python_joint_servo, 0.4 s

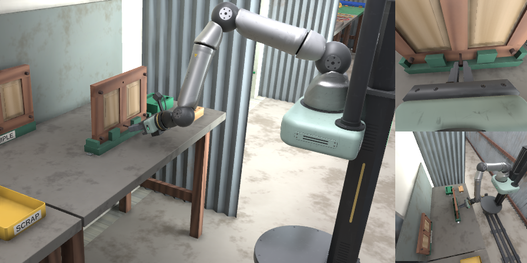R joints -11 69 25 101 -150 64 -28, 658 245 50, 91 -1 -42, -1 -100 0, 10. Torso joints 478. Base. Camera -182 1504 690, 39 -83 -39, -89 -44 6
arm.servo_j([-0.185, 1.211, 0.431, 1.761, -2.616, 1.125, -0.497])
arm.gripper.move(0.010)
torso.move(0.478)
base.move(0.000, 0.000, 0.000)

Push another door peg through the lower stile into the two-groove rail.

arm.servo_j([-0.185, 1.219, 0.425, 1.722, -2.615, 1.095, -0.510])
arm.gripper.move(0.000)
